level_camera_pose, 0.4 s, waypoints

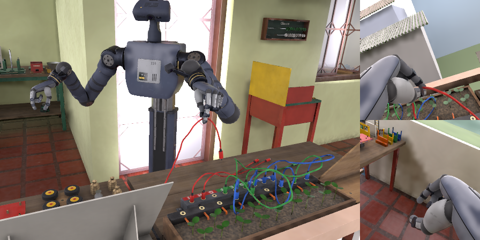R -628 396 1269, 5 92 -39, -84 -17 -52, 15, tips 15 25 124, 15 68 126, 6 43 74, -10 40 66, -21 39 59. L 88 273 827, -1 86 -52, -54 43 72, 0, tips 12 -42 125, 17 -51 125, 6 -45 63, -10 -42 56, -22 -42 51. Base. Camera 611, 1 32 95, 100 -4 0
R343599567505592461416483448015t500500500i500500500m500500500r500500500l500500500 L522568457499586448446543572000t500500500i500500500m500500500r500500500l500500500 B500500500

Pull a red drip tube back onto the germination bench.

R343599567505592461417482448015r500500499 L522568457500586448446543572000t504486495i502509497m500501500l501501501
